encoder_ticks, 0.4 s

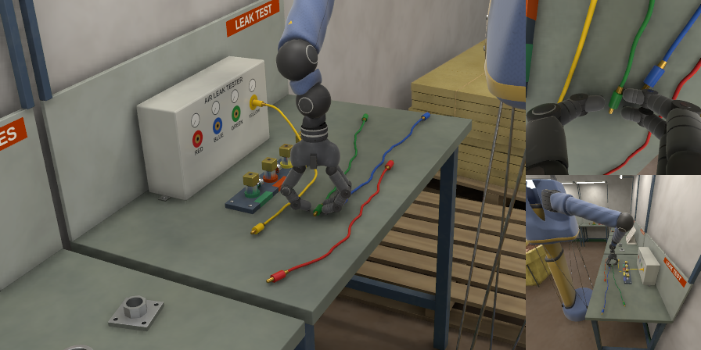R joints 78 30 -123 112 -53 -23 -22, 534 -105 10, -1 6 -100, -99 -16 0, 25, tips 0 -24 159, 15 23 160, -15 23 160. Torso joints 933. Base. Camera 141 1365 852, 30 -85 -44, -95 -30 -7
2933,2391,646,3327,1445,1785,1792,25,0,-24,159,15,23,160,-15,23,160,933,0,0,2048

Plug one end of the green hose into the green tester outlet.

2932,2398,647,3308,1452,1796,1769,24,0,-25,159,15,22,160,-15,24,160,933,0,0,2048
